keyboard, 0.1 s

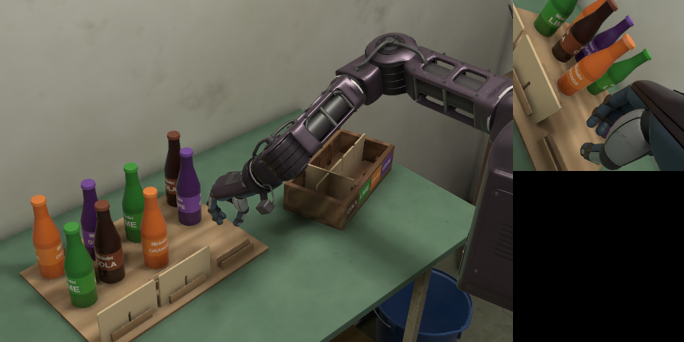R -40 791 968, 0 99 16, -94 -6 33, 16, tips 12 25 104, 20 54 105, 5 53 105, -8 34 55, -18 33 50. Base. Camera 915, 1 58 82, 100 -1 0

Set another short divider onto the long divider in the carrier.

> a11 s10 i1 e4
